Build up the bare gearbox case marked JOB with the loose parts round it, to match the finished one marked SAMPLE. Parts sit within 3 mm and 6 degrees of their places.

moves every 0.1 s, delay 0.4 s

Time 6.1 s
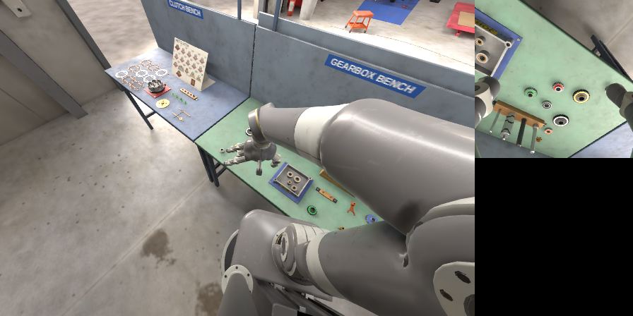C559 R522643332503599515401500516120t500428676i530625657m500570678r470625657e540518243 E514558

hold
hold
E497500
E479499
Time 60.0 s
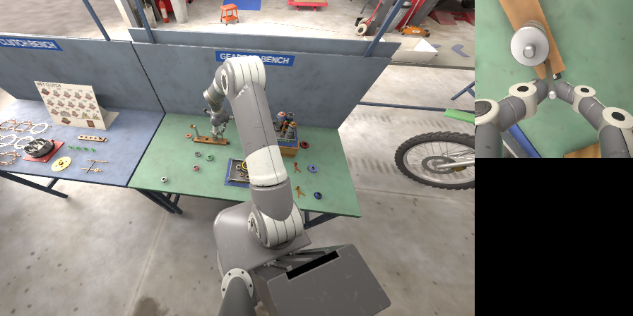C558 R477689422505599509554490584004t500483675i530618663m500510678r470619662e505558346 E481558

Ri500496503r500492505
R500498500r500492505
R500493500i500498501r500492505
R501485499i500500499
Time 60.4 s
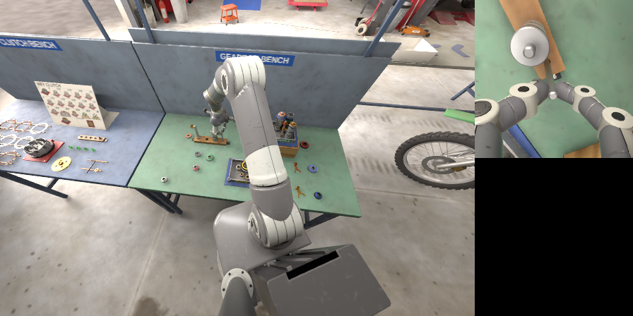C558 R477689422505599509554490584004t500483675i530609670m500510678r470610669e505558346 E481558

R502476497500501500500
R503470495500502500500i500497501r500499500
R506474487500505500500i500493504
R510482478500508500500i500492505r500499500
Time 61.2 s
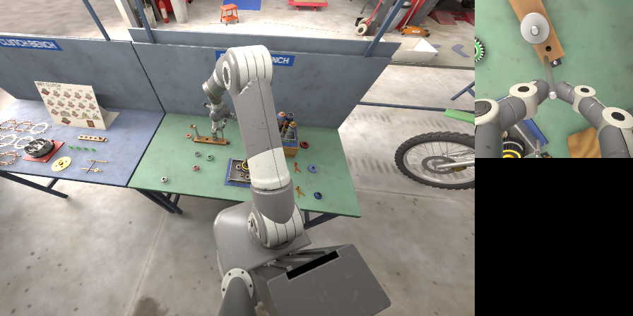C558 R480675416505599509560490579004t500483675i530601674m500510678r470599675e508547338 E481558

R523497454500518500500
R522496454499517500500
R522496454499517499500
R523497454499518499500
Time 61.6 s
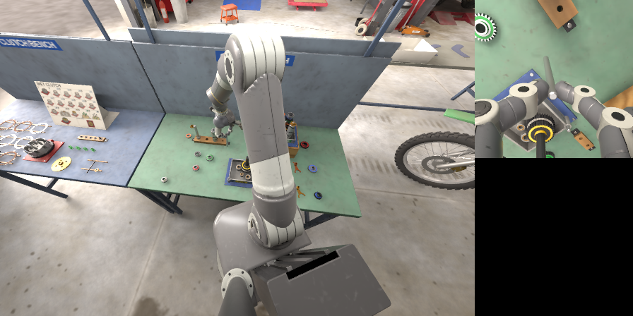C558 R489674397507599508578489561004t500483675i530596675m500510678r470595676e510536326 E481558

R523498454499517500500
R522499455499517500500
R520504460499515500500
R515510468499512499500
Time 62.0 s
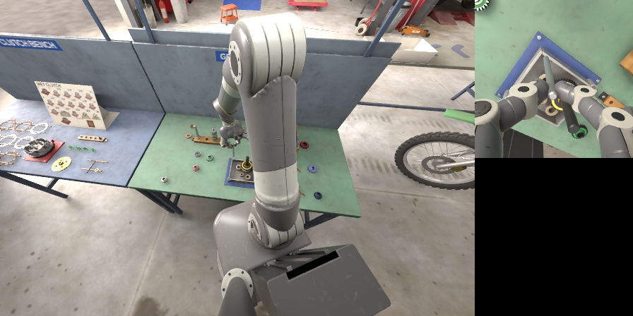C558 R499672376509599505592489538004t500483675i530595676m500510678r470595676e513528312 E481558

R510513479499508499500
R506512489499504500500
R503507495499502500500
R501502498
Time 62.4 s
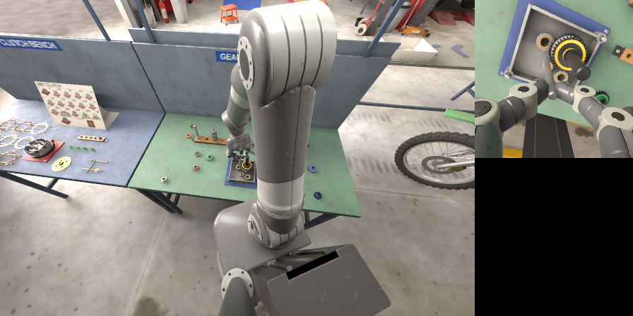C558 R507674359510599503598490516003t500483675i530595676m500510678r470595676e516524303 E481558

hold
hold
R499504500501500499500
R499509500
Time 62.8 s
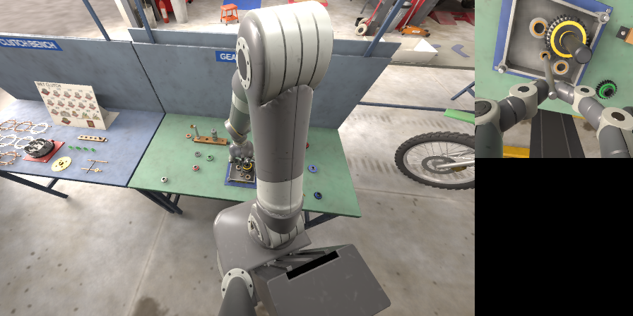C558 R509678355510599501599490512003t500483675i530595676m500510678r470595676e515524304 E481558

R498510499
R499510500
R501511500
R500512500
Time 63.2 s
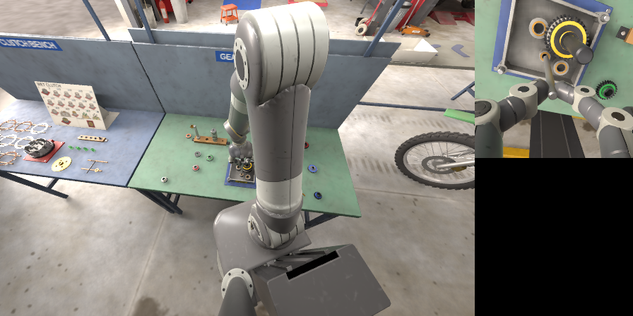C558 R509679355511599502599489512003t500483675i530595676m500510678r470595676e514525306 E481558

R500511500
R500509500
hold
hold
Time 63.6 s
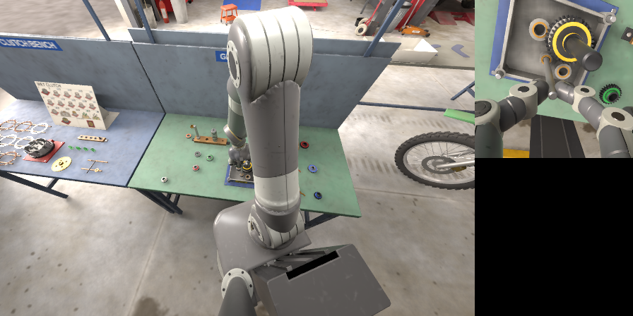C558 R508685355511599502599489512003t500483675i530595676m500510678r470595676e511527311 E481558

hold
Rt500513495m500478490
R500500500t500504498m500492497
R500499500t500499500m500501500
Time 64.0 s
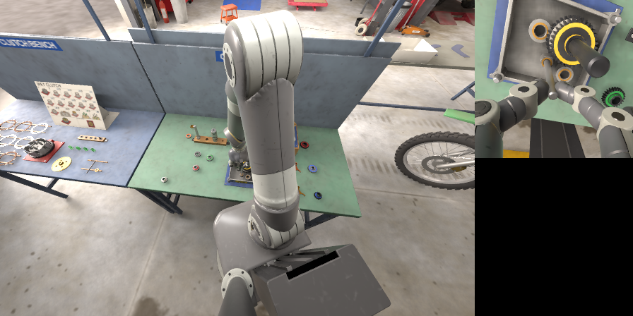C558 R508687355511599502599489512003t500483675i530595676m500510678r470595676e510529313 E481558

R500497500t500498500m500502500
R501490500t500497500m500503500
R504483499t500496500m500503500
R512480496500502500500t500487500i500515492m500515499r500515492
R522481495500504500500t500486501i500519489m500517500r500517491
R534491493500506500500t500491501i500523485r500517490
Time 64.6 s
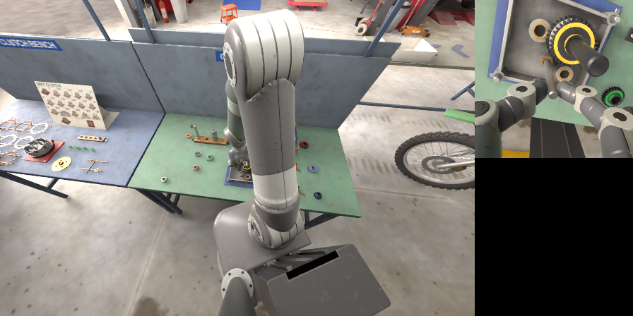C558 R509685355511599502599489512009t500481675i530595676m500513678r470595676e511527310 E481558

R544504489499508500500t500496500i500516489r500515489
R547512489499509501500i500511492r500513490
R547516489500509501500t500499500i500506495r500510492
R548517489500508500500i500503497r500506495
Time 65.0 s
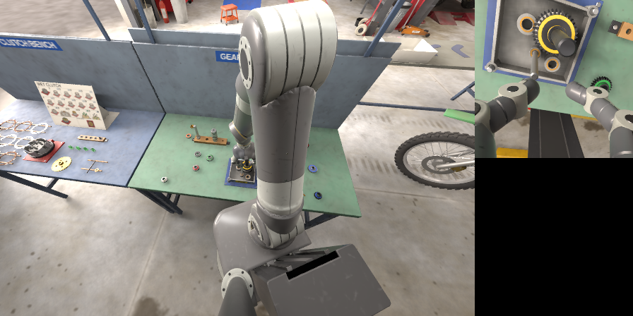C558 R518678353511599502599489506036t500469676i530612667m500528678r470610668e518523303 E481558

R548517488500508500500
R547516489500509500500
R547517488500509499500e528509518
R547517488500508499500e532511517
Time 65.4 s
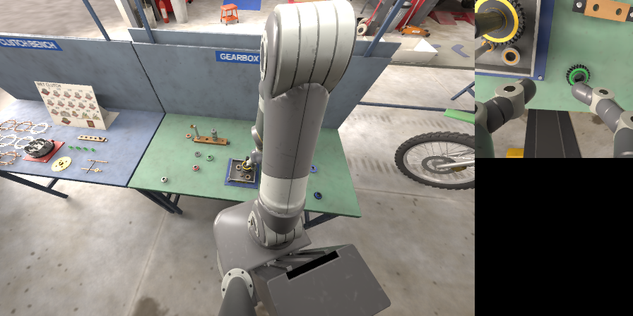C558 R539684348509600500599491494039t500468676i530623658m500530678r470623658e525525309 E481558

R547517489500508500500e534512515
R548517489500509500500
R547516489501509500500
R546516489501508500500
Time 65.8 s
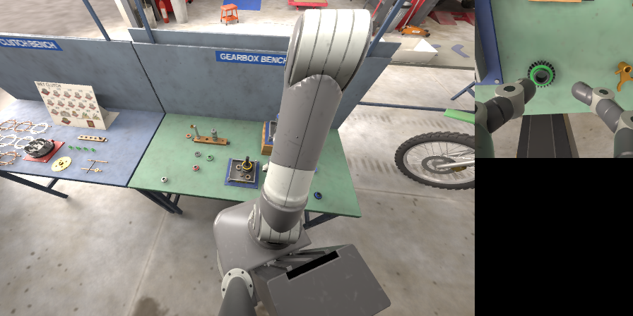C558 R560692342509600498598491481039t500468676i530624657m500530678r470624657e538529316 E481558

R543515489500508500500
R533511492500506499500
R521507495500504499500
R509503497
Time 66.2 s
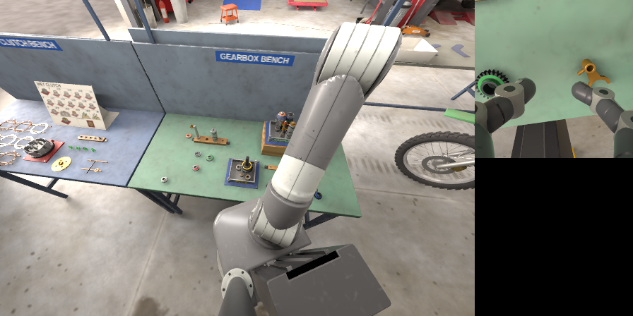C558 R580699337507600498594492468039t500468676i530624657m500530678r470624657e556535320 E481558

hold
R500500500
hold
R500501500t500504500m500496500
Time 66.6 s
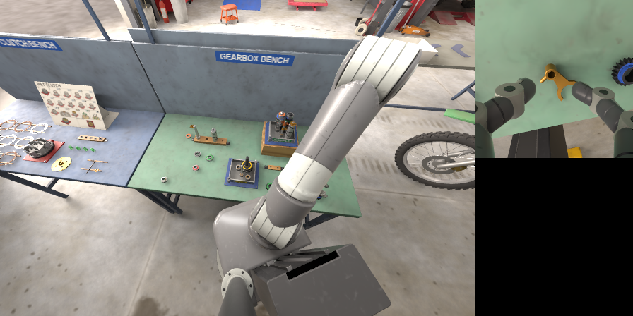C558 R591703335507600497592492462039t500468676i530624657m500530678r470624657e564539320 E481558

R500508500500501500500t500505500m500495500
R499515501500502500500m500495500
R499520501500503500500t500505500m500495500
R499520501500502500500t500505500m500495500
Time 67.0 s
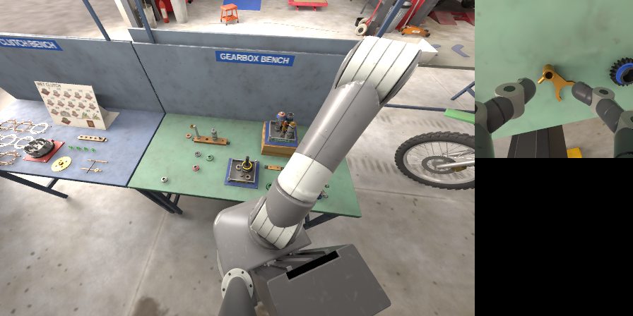C558 R591703335508600497592492462038t500468676i530624657m500530678r470624657e564539321 E481558

R499516500t500505500m500495500
R500511500500501500500t500505500m500495500
R500505500t500505500m500495500
Rt500505500m500495500
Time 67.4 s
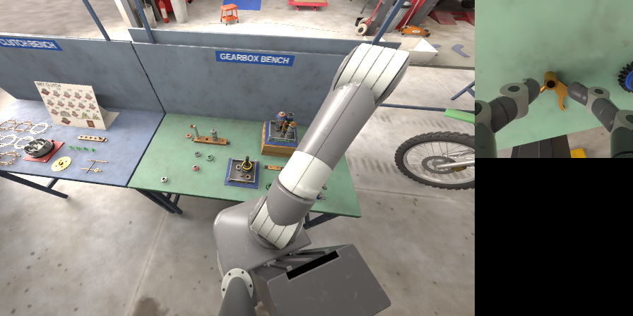C558 R591711335507600497591492459026t500474676i530624657m500524678r470624657e568545327 E481558

Rt500504500m500495500
Rt500505500m500495500
Rt500502499m500495498
Rt500508497i500495505m500486494r500495504
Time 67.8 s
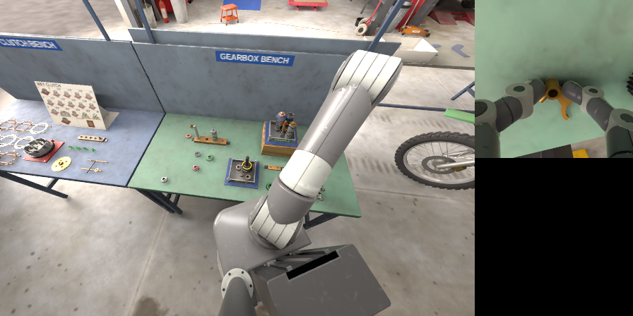C558 R591714335507600496590492458015t500480676i530624657m500518678r470624657e569548329 E481558

Rt500514494i500493506m500477489r500493506
Rt500516493i500493506m500476488r500493506
Rt500516493i500490508m500476489r500492506
Ri500493505r500492506
R500499500r500492506
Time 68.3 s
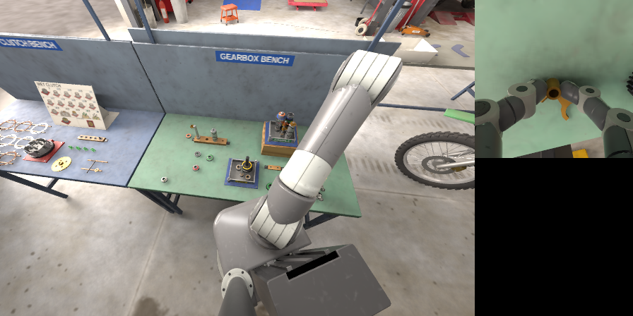C558 R591714335507600496590492458010t500481676i530622660m500515678r470621660e569548329 E481558

R499493500i500497502r500492505
R498486500500499500500r500492505
R495477501500496500500r500493504
R489472503500491500500r500493504
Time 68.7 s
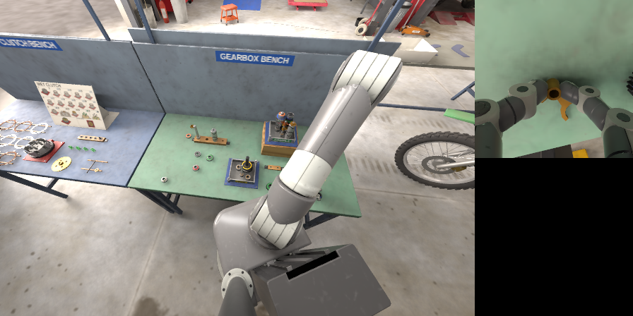C558 R591714335507600496590492458010t500482675i530608670m500515678r470612667e569548329 E481558

R477474506500482500500
R466478508500474500500r500495502
R459481509500468500500
R456482510500466500500r500497501
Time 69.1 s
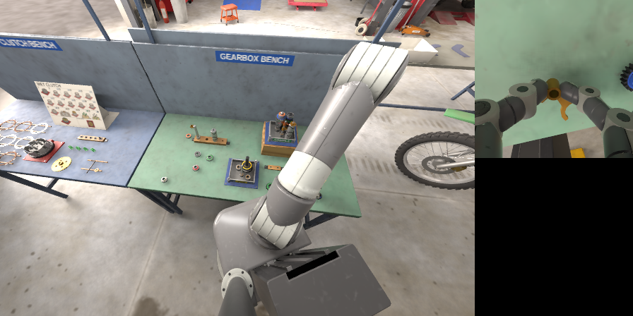C558 R588705336507600497593492464010t500482675i530606672m500515678r470603673e563540323 E481558

R455482511499465500500r500496502
R459484511499467501500
R475490507499480501500
R493497503
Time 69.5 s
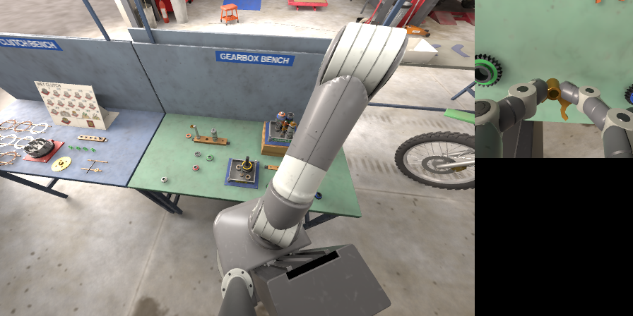C558 R571696340508600501599491509010t500482675i530606672m500515678r470598675e549532317 E481558

hold
hold
hold
hold
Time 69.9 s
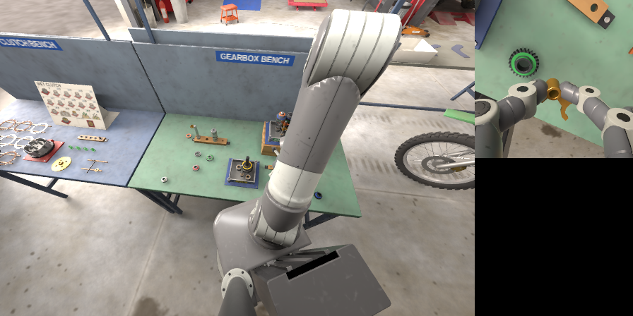C558 R560691343508600503591492540010t500482675i530606672m500515678r470594677e542528313 E481558

R495498504500496500500
R489495509500490500500e500497495
R480490515500483500500
R473487518500476500500
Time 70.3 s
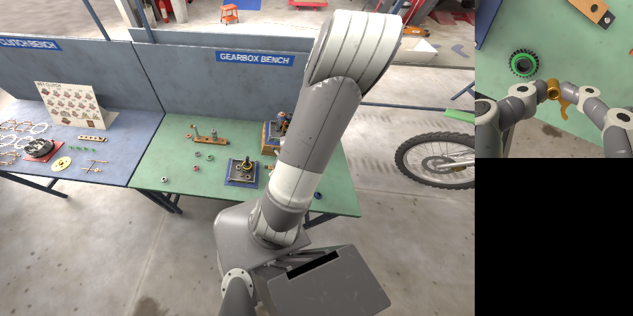C558 R560691343507600503591492540010t500482675i530606672m500515678r470594677e543528313 E481558

R464485519500471500500
R457483518500468501500
R454482513500466501500
R454482506500466501500
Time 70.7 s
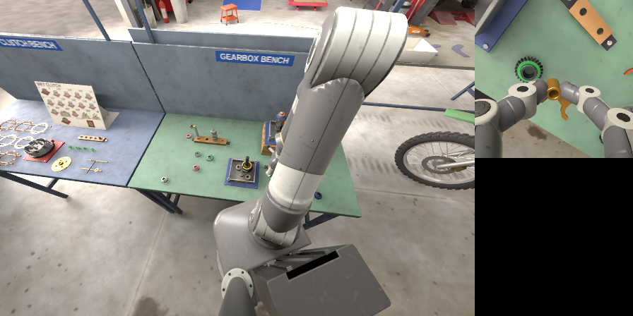C558 R551687349507600504579492561010t500482675i530606672m500515678r470594677e541526310 E481558

R453483501500465501500
R454484498500466501500
R458486498499468501500
R463489499499471501500
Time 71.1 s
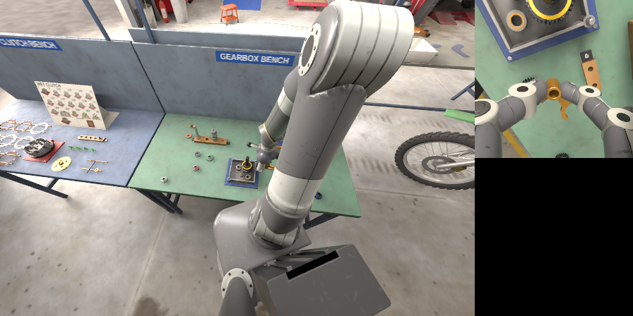C558 R532679355504600507538492592010t500482675i530606672m500515678r470594677e536523304 E481558

R472493501500478501500
R482497502500486501500
R491499501499493501500
hold
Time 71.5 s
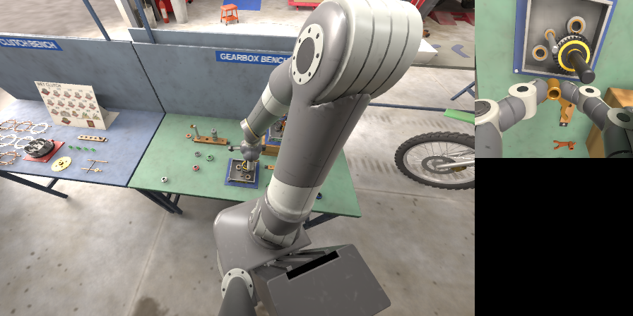C558 R513673354500600508490492599010t500482675i530606672m500515678r470594677e533521299 E481558

R501500500500500501500
hold
hold
R499508500
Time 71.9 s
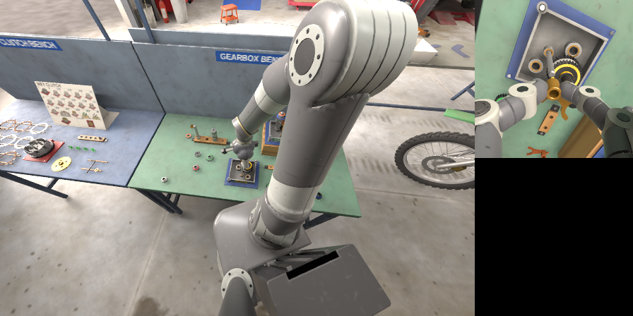C558 R508672355498600507476493597010t500482675i530606672m500515678r470594677e533522299 E481558

R499516500
R500517501
R500515501
R500515499
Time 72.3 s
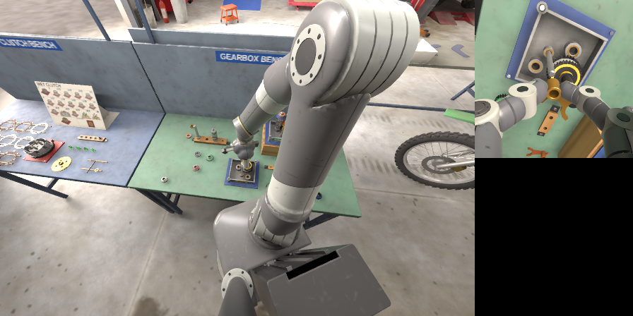C558 R508674355498600507477492597010t500482675i530606672m500515678r470594677e533522301 E481558

R500518500
R500525500
R499530500
R499526500
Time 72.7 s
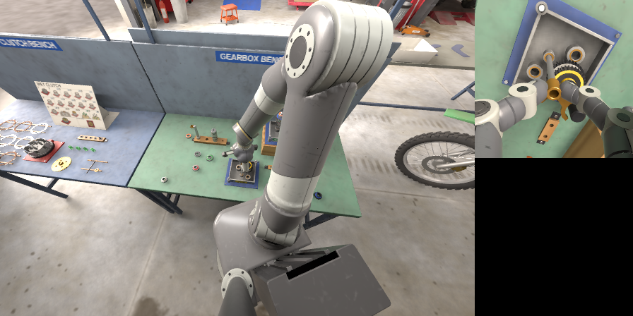C558 R508681355498600507477493597010t500482675i530606672m500515678r470594677e533525309 E481558

R500519500
R501513499
R501509500
R500504501
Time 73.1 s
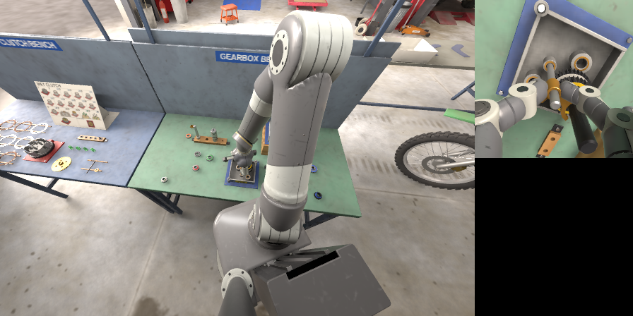C558 R508693355498600507477493597010t500482675i530606672m500515678r470594677e528531321 E481558

R500501501
hold
R500500501
hold
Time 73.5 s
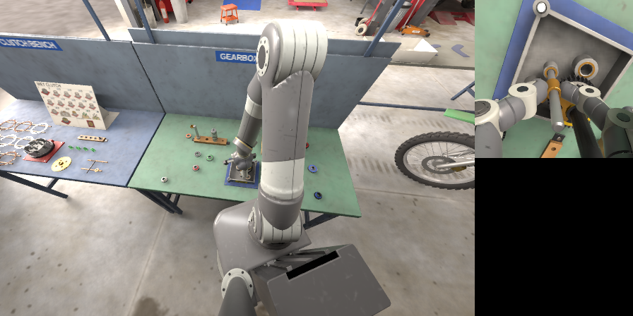C558 R508697355498600507477493597010t500482675i530606672m500515678r470594677e524534325 E481558

R500501501500501500500
R500501500
hold
Rt500512496i500502499m500482493
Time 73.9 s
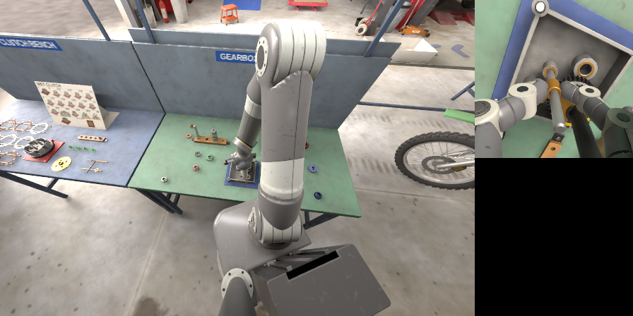C558 R508697356498600507477492597010t500482675i530606672m500515678r470594677e524534325 E481558

R501500500t500504499i500501500m500494498
R501499500t500499500m500501500
R500499500t500498500m500502500
R500497500t500497500m500503500
R500490500t500496500m500503500e511495493
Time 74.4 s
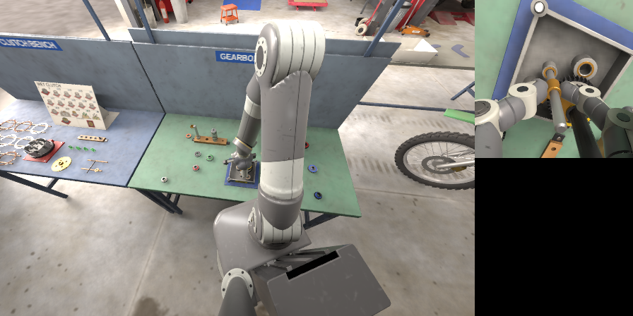C558 R508697356498600507478492597010t500482675i530606671m500515678r470594677e524534325 E481558

R500482500t500487500i500508494m500513500r500515492e518490485
R499469502t500489500i500507495m500512500r500520488
R495461504500502500500i500513490r500521487
R487465512500505500500r500516489
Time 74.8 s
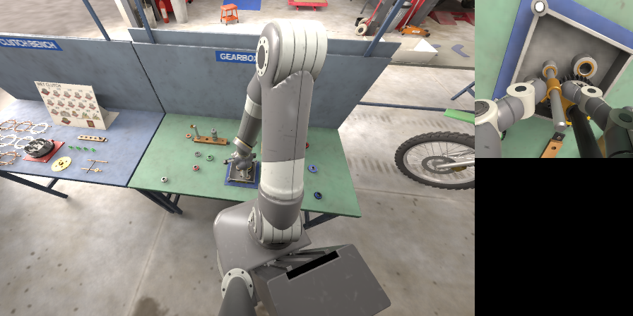C558 R508696355498600507477492597016t500479676i530606672m500518678r470594677e526532323 E481558

R478476520499508500500r500511492
R470487530499512500500r500508494
R465494535499514500500
R463497535500515500500i500513489r500502498
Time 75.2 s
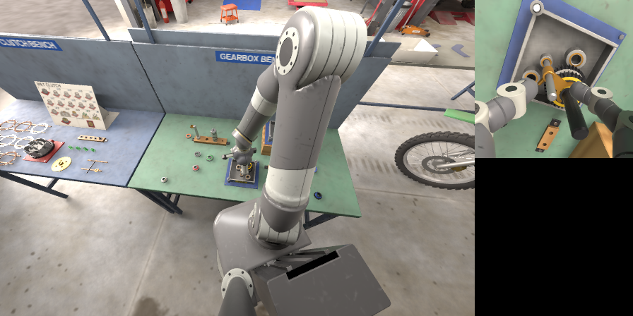C558 R506682357498600508480492598038t500469676i530611668m500530678r470614665e532526311 E481558

R462498536501515500500r500501499
R462498536501515500500i500510491r500502498
R463499535500515500500i500503497r500503497e482517525
R463499535501515501500
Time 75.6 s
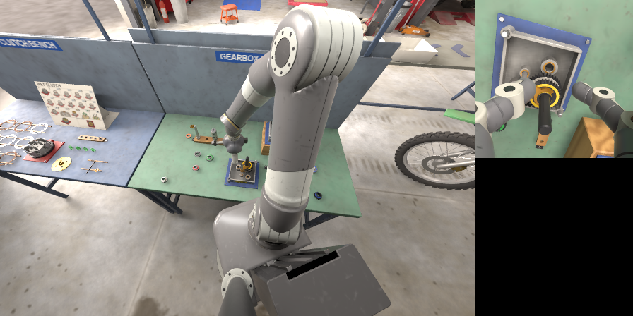C558 R493677370500600507498493600039t500468676i530614666m500530678r470624658e526529318 E481558

R463498536501515501500r500503497
R462498536501515500500
R462498535501515500500
R463498535501515500500
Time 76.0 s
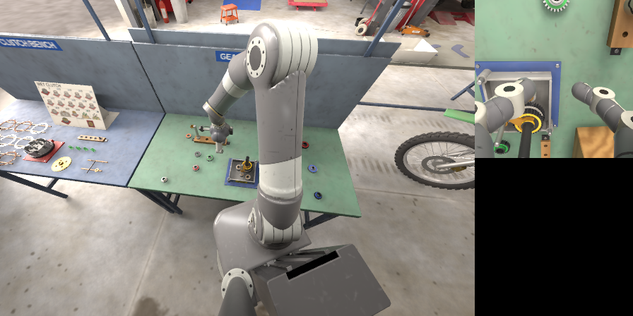C558 R477676386502600507522493597039t500468676i530625657m500530678r470622659e517537329 E481558

R463498536501514500500
R463499536501514500500
R463499536501515500500e474534517
R464498535501514500500e475537516
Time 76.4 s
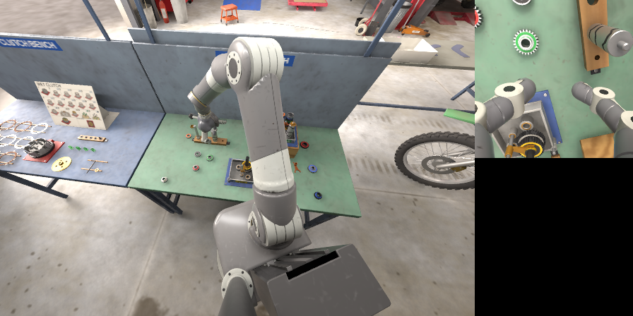C558 R460675402504600506544493589039t500468676i530625657m500530678r470622659e506548338 E481558

R467498533501513500500
R474499525501510501500
R483499516502507501500
R493498508
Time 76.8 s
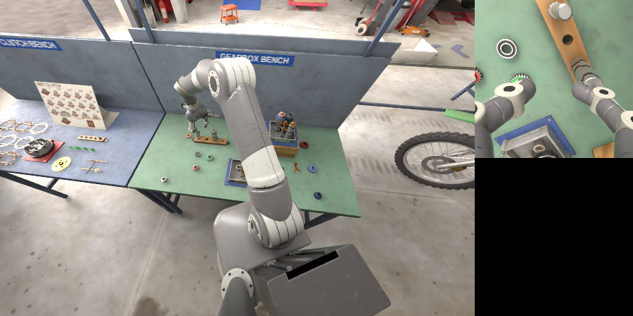C558 R444674418506600505564493577039t500468676i530625657m500530678r470622659e494563346 E481558

hold
R500500501
R500500501500500500500
R500500500
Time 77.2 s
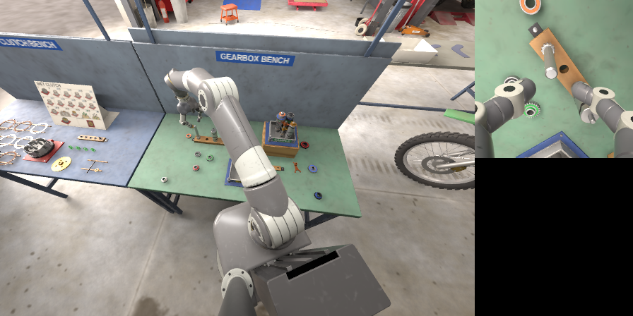C558 R434674427506600505574492567040t500468676i530625657m500530678r470622659e487574349 E481558

hold
R500501500t500504500m500496500r500503497
R500507500t500505500m500495500
R500514500m500495500
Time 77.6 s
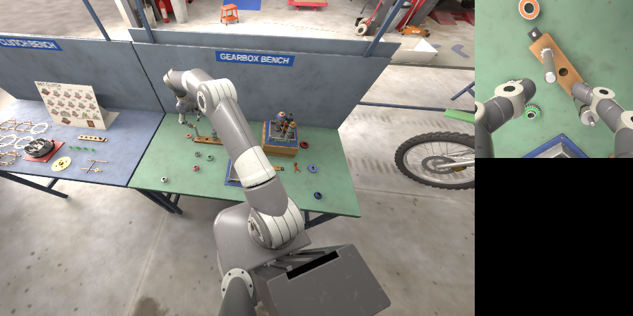C558 R434674428506600505574492567040t500468676i530625657m500530678r470622659e486574349 E481558

R500518500t500505500m500495500r500503497
R500519500t500505500m500495500
R500515500t500505500m500495500
R500510500t500505500m500495500
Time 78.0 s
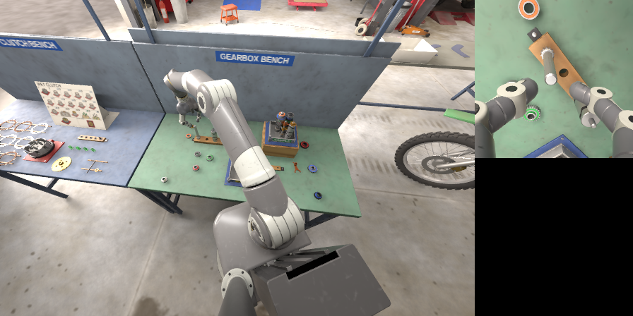C558 R434677428506600505574492567032t500472676i530625657m500526678r470622660e486576350 E481558

R500505500t500505500m500495500
R500502500t500505500m500495500
Rt500505500m500495500
Rt500499500m500495500
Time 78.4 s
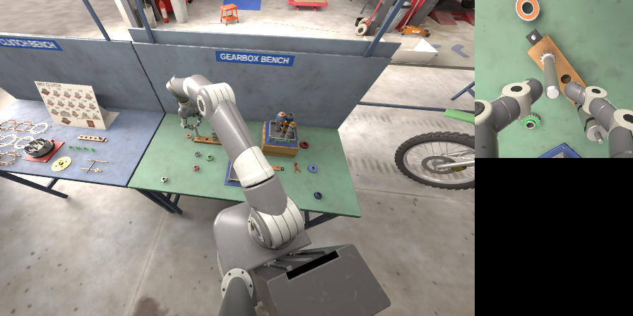C558 R434684428506600505574492567021t500477676i530625657m500521678r470621660e485579351 E481558

Rt500506498i500497502m500490496r500502498
R501500500t500513494i500493506m500480490r500499501
Rt500520491i500493506m500473485r500495504
Ri500492506m500474487r500493506
Rt500519492i500492506m500474487r500492506
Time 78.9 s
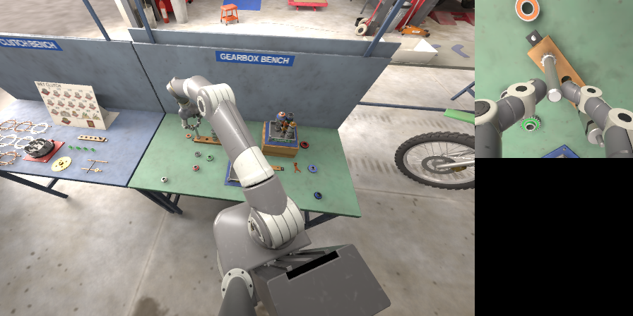C558 R434684428506600505574492567014t500479676i530625657m500517679r470621660e485579351 E481558

Ri500492506r500493505
Ri500492505r500495503
Ri500492505
R500498500i500492505r500501499
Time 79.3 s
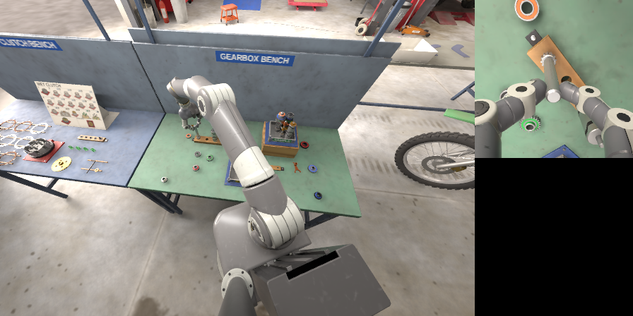C558 R434685428506600505574492567011t500481675i530616664m500515677r470615665e485579351 E481558

Ri500492505
Ri500492504
hold
Ri500495502
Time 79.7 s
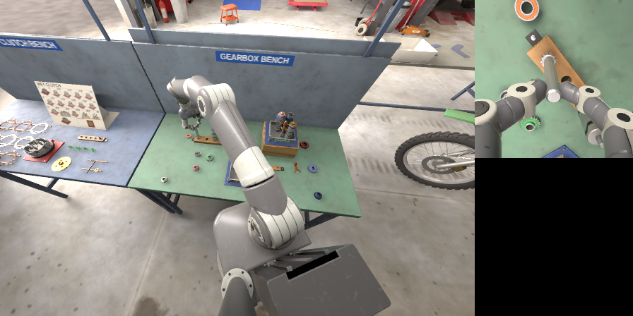C558 R434685428506600505574492567010t500481675i530607670m500515677r470604673e485579351 E481558

hold
R500494500
R500487499
R502478498i500498501
